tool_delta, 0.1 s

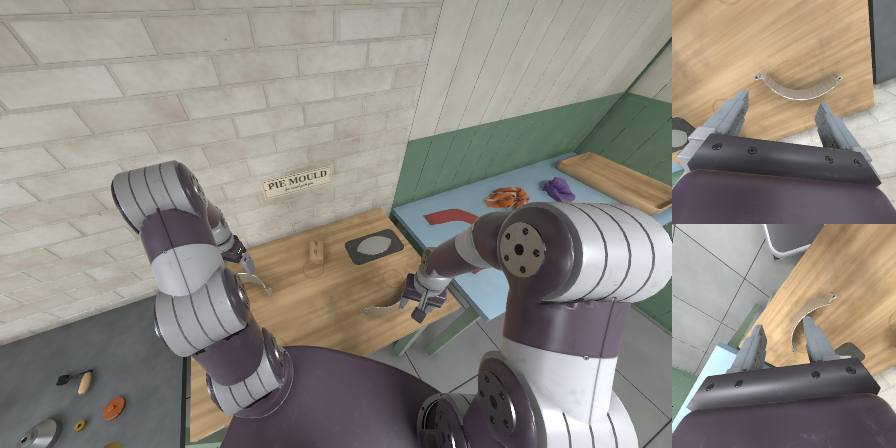R 224 629 262, 0 100 0, -95 0 31, 53. L -326 637 396, 0 100 0, -97 0 24, 94. Base. Camera 1709, 0 73 68, 100 0 0

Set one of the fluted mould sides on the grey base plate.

R484516536500500534491 L500501500 B500500500
